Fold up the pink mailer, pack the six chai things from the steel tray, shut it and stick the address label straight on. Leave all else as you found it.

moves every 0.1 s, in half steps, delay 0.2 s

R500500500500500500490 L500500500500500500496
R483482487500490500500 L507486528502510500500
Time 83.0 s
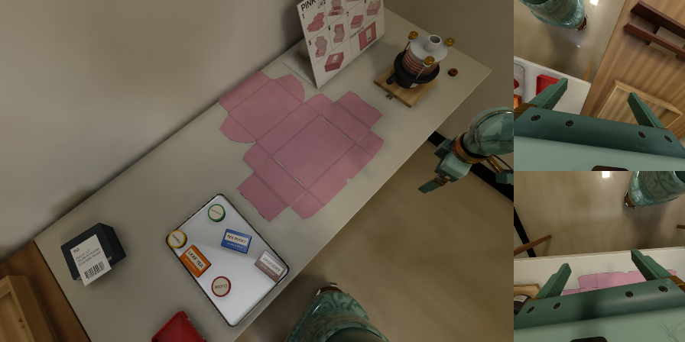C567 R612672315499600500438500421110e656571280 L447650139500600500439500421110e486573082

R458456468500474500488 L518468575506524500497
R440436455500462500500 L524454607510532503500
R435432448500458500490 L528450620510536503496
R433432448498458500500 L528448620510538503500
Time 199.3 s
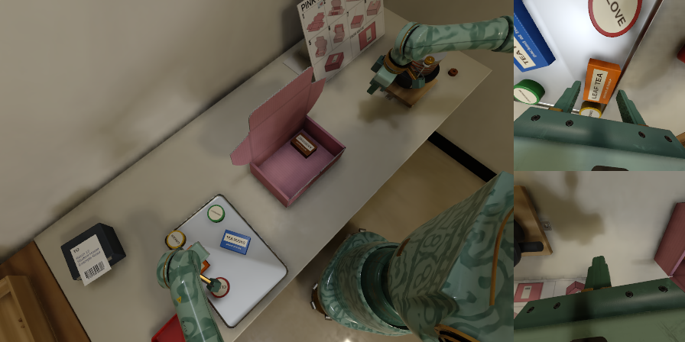C567 R586680391488599512441502419000e666622380 L447705260485598514430500429065e496639193

L500514498500500498477
hold
hold
hold
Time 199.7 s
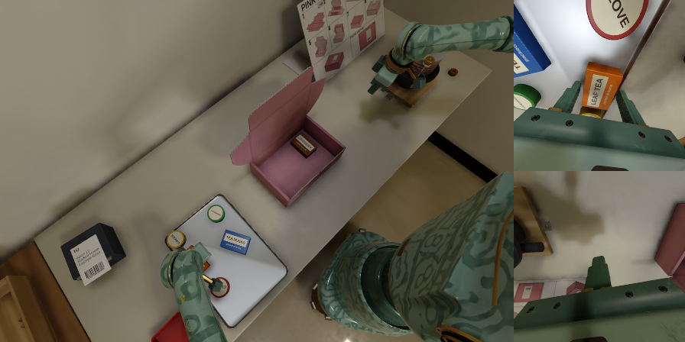C567 R587680391487598512441502419000e666622380 L447708260484598514430499429065e496640193

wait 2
L504508502
L504480502
L504446502
L500418500
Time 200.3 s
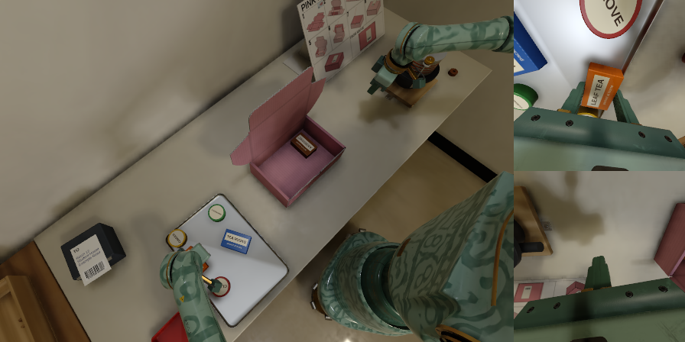C567 R587680391487599512441502419000e666622380 L447708259484598514430499429051e496640193

L502418498
L502446498
L500480500
hold
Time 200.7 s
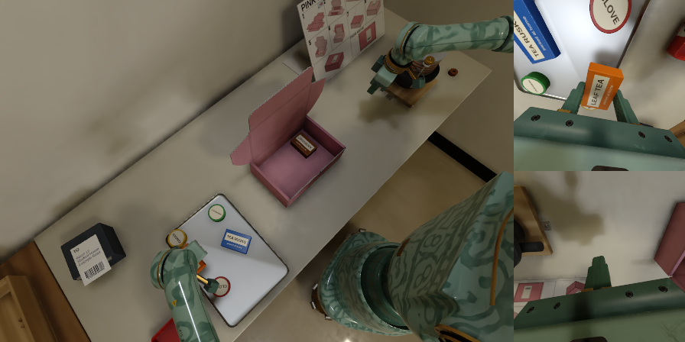C567 R587680391487599512441502419000e666622380 L447694259485598515430500429051e495635191

hold
L534480532
L571464564500502502500e493482520
L588458581
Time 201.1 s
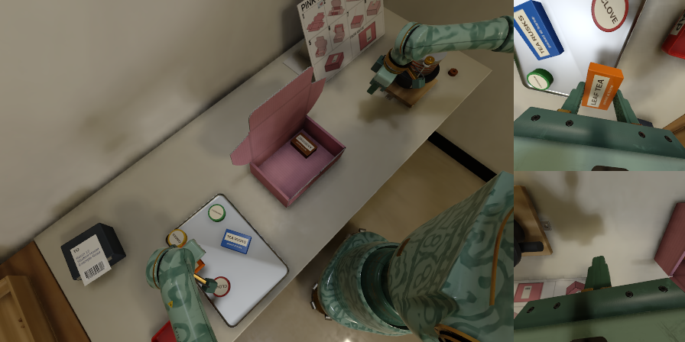C567 R587680391488599512441502419000e666622380 L447692260486598514430500429051e495634191

L590466583500502500500
L590482585500504498500
L592492585
L592496585
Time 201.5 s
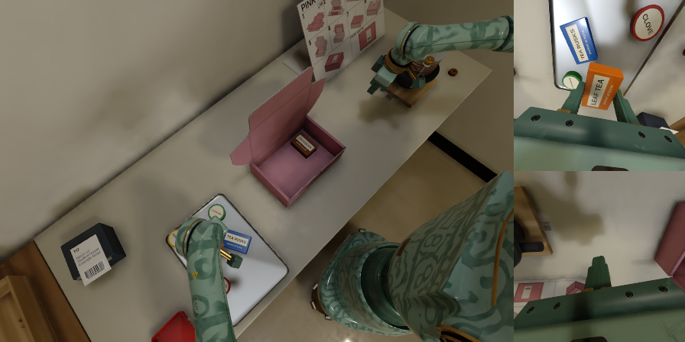C567 R587680391488599512441502419000e666622380 L463685274484598515429499429051e493631197

L594498585500502500500
L592500585500504500500
L590500585
L583498591
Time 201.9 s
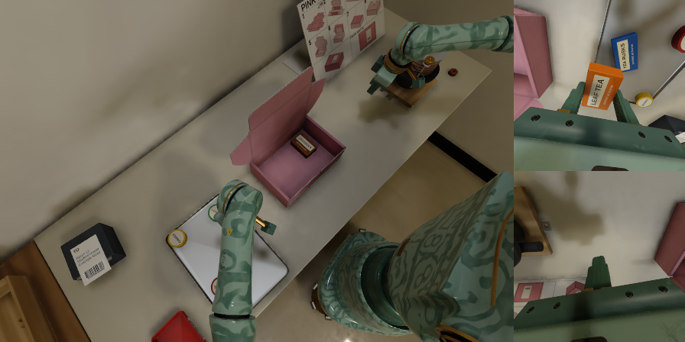C567 R587680391488599512441502419000e666622380 L482684292485598514428499430051e492631212

L579500596502502498500
L571500600
L567502604
L563502605
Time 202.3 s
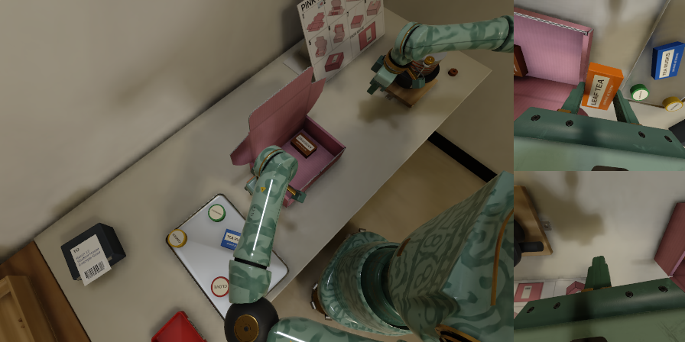C567 R587680391488599512441502419000e666622380 L500684311486598514427500432051e495631232

L563506603
L559522595
L550548581
L527582550
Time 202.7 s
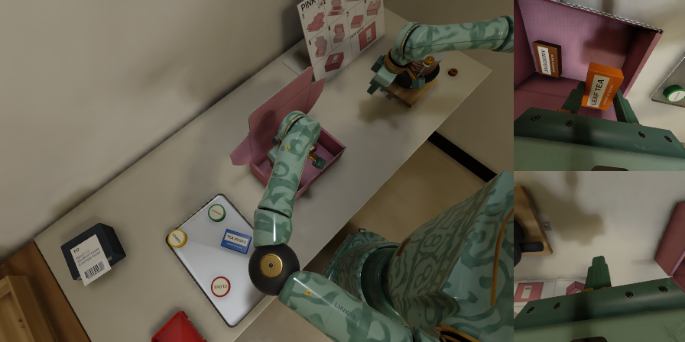C567 R587680391488599512441502419000e666622380 L513685333486598514427500432051e506631255

L509604519
L498584500
L498548496
L498528498
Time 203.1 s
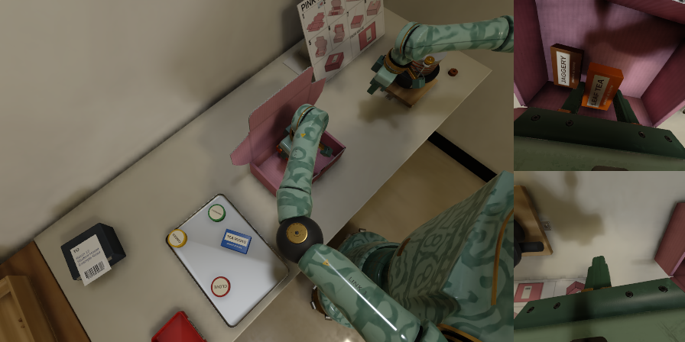C567 R587680391488599512441502419000e666622380 L520701345486598514427500432051e518639266

L498526498
L500516498
L500514498500500500510
L500514498500500498506
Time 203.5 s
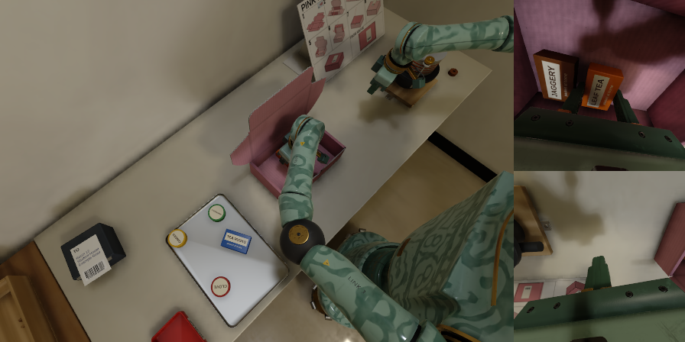C567 R587680391487599512441502419000e666622380 L520708345485598515427500432051e519643265

hold
hold
hold
hold
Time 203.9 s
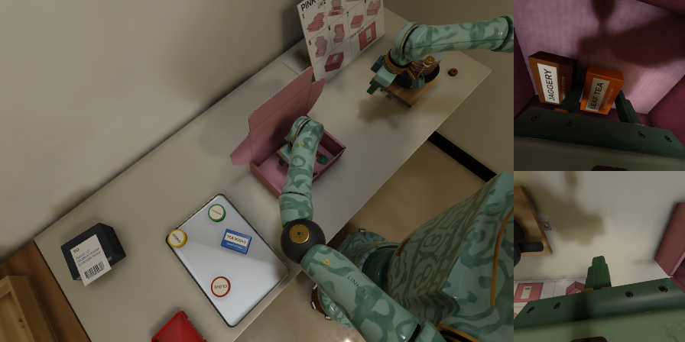C567 R586680391488599512441502419000e666622380 L520710345486598515427500432057e520644266

hold
L500446500
L498394496
L493374484
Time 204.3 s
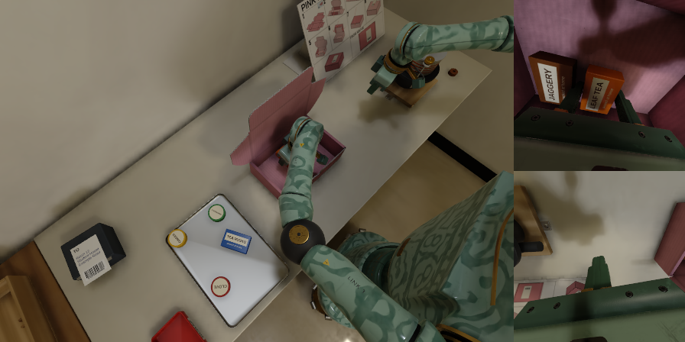C567 R587680391488599512441502419000e666622380 L520709345486598515427500432057e520644265

L484386465e453434472
L463424434
L447464405
L440488389
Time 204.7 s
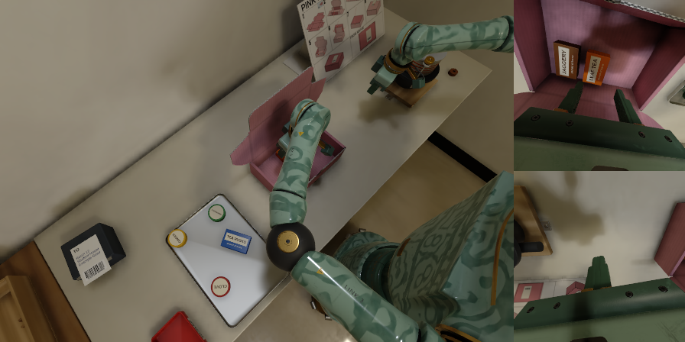C567 R587680391487599512441502419000e666622380 L518685340486598516427500432057e512633262

L438494385498498500505
L436500384498490500500
L436504384498480500509
L434510384498468500500
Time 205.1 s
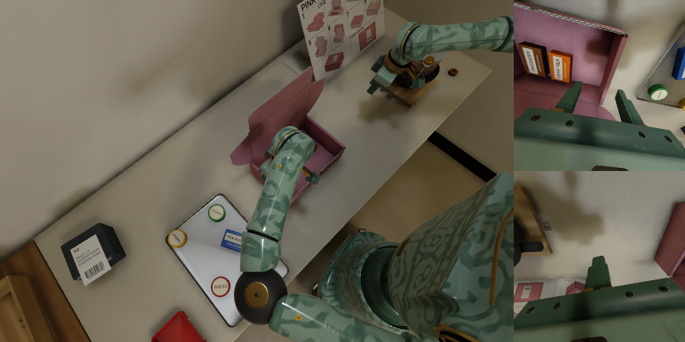C567 R587680391487599512441502419000e666622380 L505683318485598516427500431062e498630241

L434514384498458500510
L434518386498450498500
L434522386500450498504
L435542398500460500500
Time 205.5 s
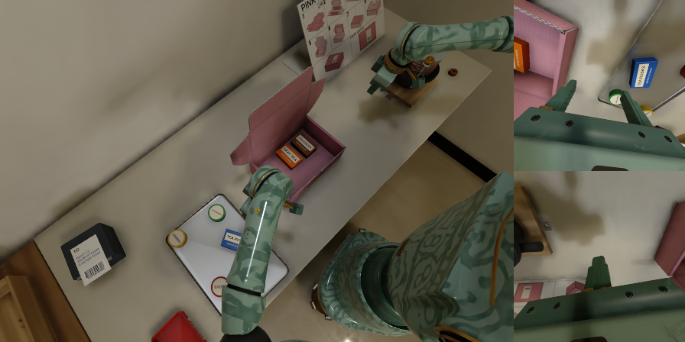C567 R587680391487599512441502419000e666622380 L491685294482598512446500416081e492629219

L442558419498474500500
L466542452498486500500
L487516481
hold
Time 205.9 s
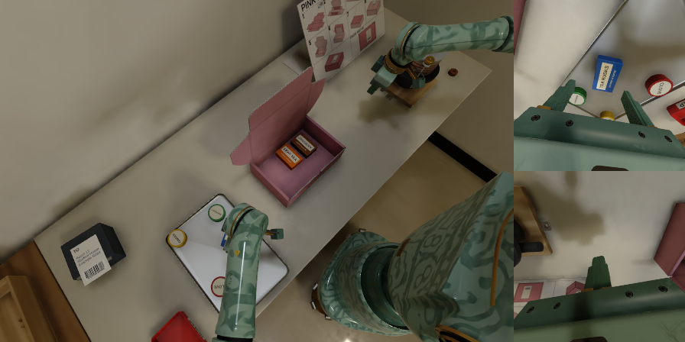C567 R587680391487599512441502419000e666622380 L479694275481598507469500405085e493632201

hold
hold
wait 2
L500520498500500500487
L500542496500500500480
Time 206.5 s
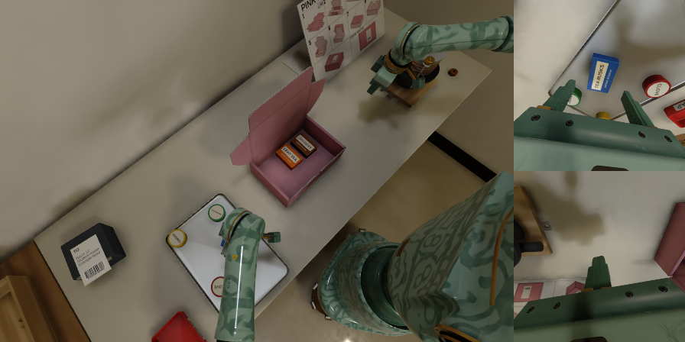C567 R586680391488599512441502419000e666622380 L478695274480598506470500405085e493632199

L500554496
L500552496
L500542498
L500532498
